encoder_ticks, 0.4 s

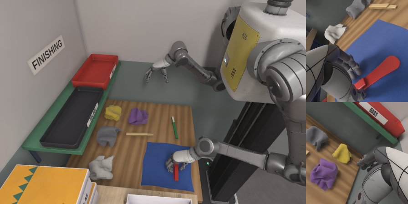R joints -10 10 -15 142 -2 -94 15, 414 -257 269, 0 0 -100, 100 0 0, 104, tips 9 -10 133, 25 112 135, 7 113 135, -11 113 131. L joints -33 13 -40 103 -48 -44 52, 273 161 21, 5 14 -99, -100 3 -5, 32, tips 15 -27 135, 25 -75 135, 6 -75 135, -11 -75 131. Torso joints 937. Base. Camera 395 632 885, 3 -75 -66, -100 -8 4
1936,2156,1882,3661,2023,976,2213,104,9,-10,133,25,112,135,7,113,135,-11,113,131,1668,2191,1597,3222,1497,1545,2640,32,15,-27,135,25,-75,135,6,-75,135,-11,-75,131,937,0,0,2048

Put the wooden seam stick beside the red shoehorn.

1936,2156,1882,3661,2023,976,2213,104,9,-10,133,25,112,135,7,113,135,-11,113,131,1662,2196,1581,3303,1533,1483,2582,32,14,-26,134,25,-75,135,6,-75,135,-11,-76,131,937,0,0,2048
